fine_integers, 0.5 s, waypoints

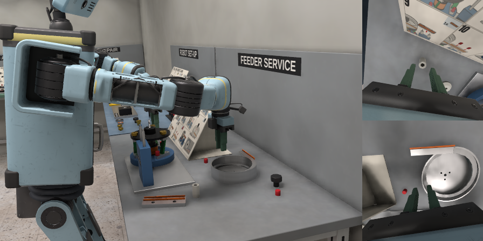R 521 -34 83, -1 1 -100, 17 -99 -1, 23. L 354 419 76, 0 0 -100, 15 -99 0, 37. Base. Camera 101 -1165 494, 23 94 -24, 97 -25 -6
52130,-3393,8329,-31226,-2649,168,2276,35359,41924,7579,31296,2286,11,3659,0,0,0

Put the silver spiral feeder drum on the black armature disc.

52157,-3446,3307,-31304,-2660,188,2275,35364,41907,7589,31297,2285,14,3659,-1,-3,0
